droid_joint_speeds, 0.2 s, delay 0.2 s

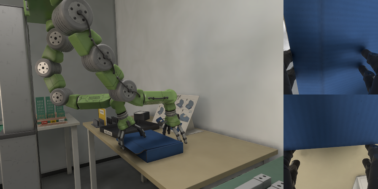R joints -13 33 -6 58 160 85 76, 628 -52 49, 22 13 -97, -3 99 12, 126, tips 18 -74 147, 18 75 147, -18 74 146, -18 -74 147. L joints -35 -30 41 81 142 89 10, 402 32 53, 34 0 -94, 94 0 34, 121, tips 18 67 146, 18 -70 146, -18 -70 145, -18 67 147. Torso joints 816. Base. Camera -34 -911 388, 47 88 -7, 88 -47 -4

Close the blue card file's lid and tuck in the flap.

[0.00, 0.01, 0.00, -0.01, 0.00, -0.01, 0.00, 0.00, 0.000, 0.000, 0.000, 0.000, 0.000, 0.000, 0.000, 0.000, 0.000, 0.000, 0.000, 0.000, 0.11, 0.11, 0.17, -0.08, -0.08, 0.36, -0.33, 0.14, 0.000, 0.000, 0.000, 0.000, 0.012, 0.006, 0.000, 0.009, 0.004, 0.000, 0.000, 0.000, 0.000, 0.000, 0.000, 0.00]
